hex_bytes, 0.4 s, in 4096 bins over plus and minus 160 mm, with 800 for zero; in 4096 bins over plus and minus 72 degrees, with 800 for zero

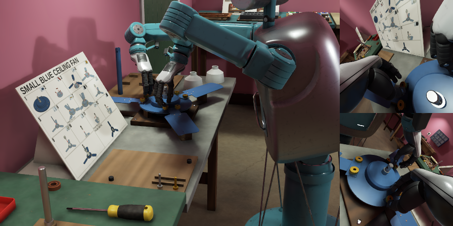R -98 521 1605, 0 100 0, 24 0 -97, 22, tips 15 29 124, 24 66 125, 6 66 125. L -24 522 1479, 0 100 0, 59 0 81, 22, tips 15 -29 124, 24 -66 125, 6 -66 125. Base. Camera 616, -1 36 93, 100 2 0

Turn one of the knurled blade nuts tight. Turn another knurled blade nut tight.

8007F98A6800800800E8D80C87A7E47F47D17F48007C87EE8007FE8A6800800800E4B8087C17EF7FA82E7FA80082D7FC800800800
